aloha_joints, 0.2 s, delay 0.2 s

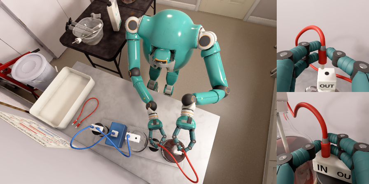R joints 61 -2 -32 62 -33 -20 147, 689 162 169, 87 49 -1, 49 -87 2, 5, tips 0 -8 142, 12 12 146, -12 15 147. L joints 52 45 -21 109 -5 -64 141, 673 265 321, 99 12 -5, 12 -99 -4, 8, tips 0 13 145, 12 -11 146, -12 -13 147. Torso joints 470. Base. Camera 746 148 1006, -35 -24 -90, -37 92 -10
[0.901, 0.779, -0.366, 1.908, -0.090, -1.114, 2.470, 0.06, 0.000, 0.013, 0.145, 0.012, -0.011, 0.146, -0.012, -0.013, 0.147, 1.061, -0.029, -0.566, 1.077, -0.583, -0.358, 2.574, 0.04, 0.000, -0.008, 0.142, 0.012, 0.012, 0.146, -0.012, 0.015, 0.147, 0.470, 0.000, 0.000, 0.000]

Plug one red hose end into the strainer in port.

[0.902, 0.778, -0.367, 1.907, -0.092, -1.113, 2.470, 0.00, 0.000, -0.008, 0.135, 0.012, 0.004, 0.140, -0.012, 0.004, 0.140, 1.058, -0.021, -0.572, 1.087, -0.562, -0.371, 2.566, 0.00, 0.000, 0.029, 0.113, 0.012, -0.022, 0.125, -0.012, -0.022, 0.125, 0.470, 0.000, 0.000, 0.000]
